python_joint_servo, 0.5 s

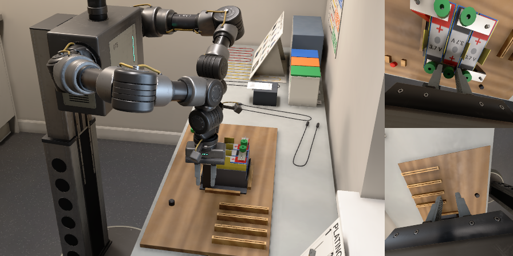R joints 106 40 -116 110 -71 6 59, 497 -294 187, 0 0 -100, -99 -16 0, 31. L joints 97 -2 -110 99 -69 4 20, 447 -7 143, 0 0 -100, 15 -99 0, 31. Torso joints 767. Base. Camera 798 -1446 1009, -25 84 -48, 96 28 -1
right.servo_j([1.847, 0.691, -2.023, 1.913, -1.247, 0.106, 1.032])
right.gripper.move(0.031)
left.servo_j([1.696, -0.042, -1.914, 1.725, -1.205, 0.068, 0.341])
left.gripper.move(0.031)
torso.move(0.767)
base.move(0.000, 0.000, 0.000)

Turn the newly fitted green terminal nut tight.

right.servo_j([1.846, 0.691, -2.023, 1.913, -1.246, 0.105, 1.031])
left.servo_j([1.687, -0.037, -1.902, 1.738, -1.222, 0.055, 1.563])
torso.move(0.768)
